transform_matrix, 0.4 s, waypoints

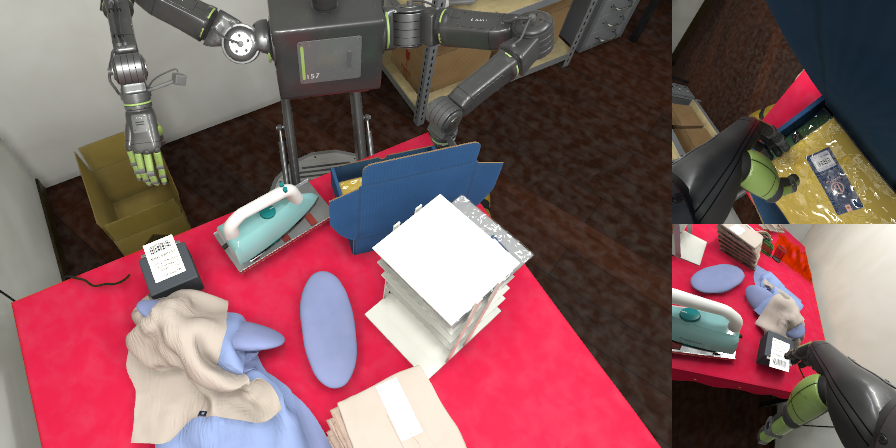R 330 -439 236, 0 0 -100, 100 0 0, 96, tips 15 -12 123, 21 106 124, 4 106 125, -13 107 122, -28 104 102. L 394 218 122, 4 -49 -87, 10 -87 49, 34, tips 15 -22 124, 21 -72 126, 4 -71 125, -13 -72 122, -27 -74 109. Base. Camera 1191 -123 1309, -50 6 -86, 14 99 -1
right matrix: 0.000 1.000 -0.001 0.330 1.000 0.000 0.002 -0.439 0.002 -0.001 -1.000 0.236; gripper: 0.096; thumb: 0.015 -0.012 0.123; index: 0.021 0.106 0.124; middle: 0.004 0.106 0.125; ring: -0.013 0.107 0.122; little: -0.028 0.104 0.102
left matrix: 0.994 0.098 0.042 0.394 0.106 -0.865 -0.490 0.218 -0.012 0.492 -0.871 0.122; gripper: 0.034; thumb: 0.015 -0.022 0.124; index: 0.021 -0.072 0.126; middle: 0.004 -0.071 0.125; ring: -0.013 -0.072 0.122; little: -0.027 -0.074 0.109
base: 0.000 0.000 0.000

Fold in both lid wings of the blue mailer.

right matrix: 0.000 1.000 -0.001 0.329 1.000 0.000 0.002 -0.438 0.002 -0.001 -1.000 0.236
left matrix: 0.990 0.038 0.137 0.398 0.100 -0.872 -0.480 0.216 0.101 0.489 -0.867 0.203; thumb: 0.015 -0.022 0.125; ring: -0.013 -0.072 0.121
